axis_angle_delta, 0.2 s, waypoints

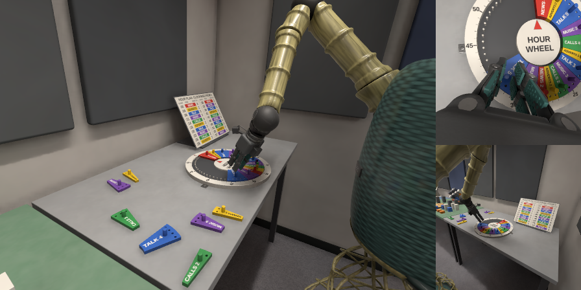R 579 -102 69, 44 -21 -87, -44 -90 -1, 19. Camera 353 644 417, 36 -87 -33, -92 -40 5

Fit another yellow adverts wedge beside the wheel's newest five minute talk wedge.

position: -0.2 2.6 0.9; rotation: 0.45 0.87 -0.18 3.7; gripper: 2.6
